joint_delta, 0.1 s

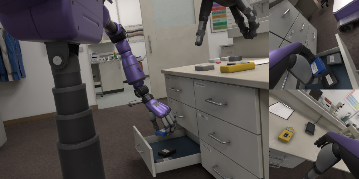R joints 108 6 -94 108 -117 92 -77, 652 118 800, 0 0 -100, 100 0 0, 168, tips 26 -19 216, 37 182 218, 7 183 219, -22 184 213, -49 181 180. L joints 50 80 -117 88 -126 -22 171, 372 727 206, 13 12 -98, -67 75 0, 72, tips 27 -31 218, 37 -130 220, 7 -130 219, -22 -129 213, -49 -128 191. Torso joints 333. Camera 330 -869 780, -7 99 -15, 99 5 -14

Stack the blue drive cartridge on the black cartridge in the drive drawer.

R499500499501499500500500 L499500501500502500498485t500477496i500513498m500507498r500503500l500500500
